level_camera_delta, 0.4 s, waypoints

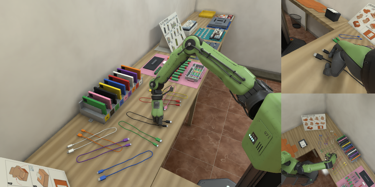R 103 791 713, 18 98 -2, -21 2 -98, 12, tips 17 27 106, 18 66 108, 6 43 74, -10 40 66. Base. Camera 789, -2 63 78, 100 2 0

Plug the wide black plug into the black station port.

R499506500501502503501t501500500i500500500m500500500r500499500 B500500500
